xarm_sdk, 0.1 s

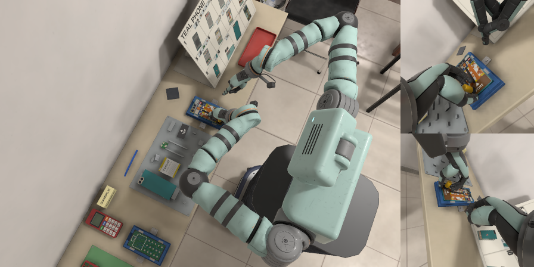R 416 -241 67, 0 1 -100, 78 62 0, 0, tips 26 67 76, 18 88 104, 4 34 54. L 424 -115 30, 0 0 -100, -100 -1 0, 25, tips 13 -20 104, 20 -58 105, 5 -58 105. Base. Camera 302 305 1257, 13 -26 -96, -90 -44 0
right.set_servo_cartesian([416.3, -240.7, 67.4, 179.8, -0.3, 128.7])
right.set_gripper_position(0)
right.move_thumb(26.3, 67.4, 76.5)
right.move_index(17.6, 88.1, 104.5)
right.move_middle(4.4, 33.9, 53.7)
left.set_servo_cartesian([424.5, -115.1, 30.1, 179.9, 0.1, -89.7])
left.set_gripper_position(267)
left.move_thumb(12.6, -20.3, 104.2)
left.move_index(20.2, -58.4, 104.6)
left.move_middle(5.5, -58.0, 104.9)
base.move(0.0, 0.0, 0.0)

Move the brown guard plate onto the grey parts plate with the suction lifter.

right.set_servo_cartesian([416.4, -240.8, 67.2, 179.8, -0.4, 128.7])
right.move_thumb(25.9, 67.9, 75.6)
right.move_index(18.1, 90.4, 103.4)
right.move_middle(4.4, 33.4, 53.6)
left.set_servo_cartesian([424.7, -113.3, 32.4, 180.3, -0.3, -89.7])
left.set_gripper_position(265)
left.move_thumb(12.6, -20.4, 104.2)
left.move_index(20.2, -58.2, 104.6)
left.move_middle(5.5, -58.1, 104.9)
base.move(0.0, 0.1, 0.0)
